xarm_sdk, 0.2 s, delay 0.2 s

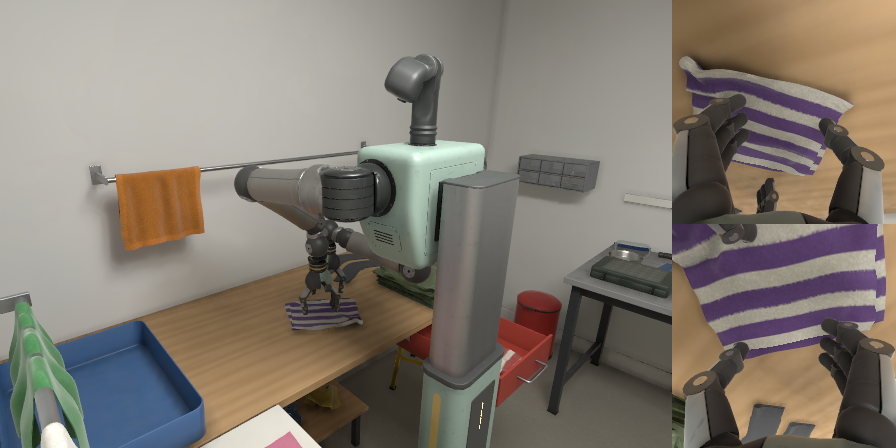R 520 -109 850, -2 5 -100, 71 70 2, 84, tips 0 -52 145, 23 50 147, 0 50 147, -23 50 147. L 430 9 849, 0 -4 -100, 40 91 -4, 84, tips 0 51 146, 23 -51 147, 0 -51 147, -23 -50 147. Base. Camera -526 832 1550, 69 -65 -30, -68 -73 1
right.set_servo_cartesian([520.3, -108.9, 849.6, 178.8, -2.6, 134.9])
right.set_gripper_position(566)
right.move_thumb(0.0, -51.6, 145.3)
right.move_index(23.0, 50.0, 146.9)
right.move_middle(0.0, 50.1, 146.7)
right.move_ring(-23.0, 50.2, 146.8)
left.set_servo_cartesian([429.6, 8.6, 849.3, -177.8, 1.2, 156.2])
left.set_gripper_position(568)
left.move_thumb(0.0, 51.3, 145.5)
left.move_index(23.0, -50.6, 147.0)
left.move_middle(0.0, -50.6, 146.9)
left.move_ring(-23.0, -50.1, 146.8)
base.move(0.0, 0.0, 0.0)

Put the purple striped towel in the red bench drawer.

right.set_servo_cartesian([535.9, -97.4, 843.2, 178.5, -2.7, 144.3])
right.set_gripper_position(568)
right.move_thumb(0.0, -51.7, 145.2)
right.move_index(23.0, 49.8, 146.9)
right.move_middle(0.0, 50.0, 146.6)
right.move_ring(-23.0, 49.9, 146.8)
left.set_servo_cartesian([423.4, -10.2, 842.6, -177.8, 1.6, 148.9])
left.set_gripper_position(572)
left.move_thumb(0.0, 51.7, 145.5)
left.move_index(23.0, -51.0, 147.0)
left.move_middle(0.0, -50.9, 146.9)
